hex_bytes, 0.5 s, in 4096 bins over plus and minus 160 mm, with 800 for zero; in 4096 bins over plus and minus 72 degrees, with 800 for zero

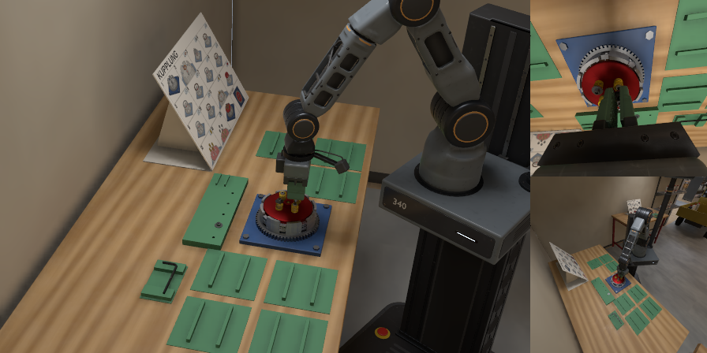R 106 974 1370, 1 100 0, -14 0 -99, 8. Base. Camera 1088, 2 56 83, 100 -4 0

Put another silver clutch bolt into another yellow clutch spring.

8017FE84B800800800EFF800800800
